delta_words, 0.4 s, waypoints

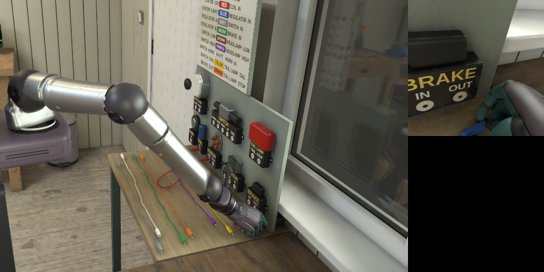R 202 744 1041, 17 88 44, 95 -3 -31, 13, tips 18 25 106, 18 63 108, 7 44 74, -10 40 66, -22 40 59. Base. Camera 742, 3 39 92, 100 -7 0

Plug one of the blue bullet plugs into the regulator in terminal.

R down 2 tipaway 0 close 2t499499500i501492500m500500500r500500499l500500500 B500500500
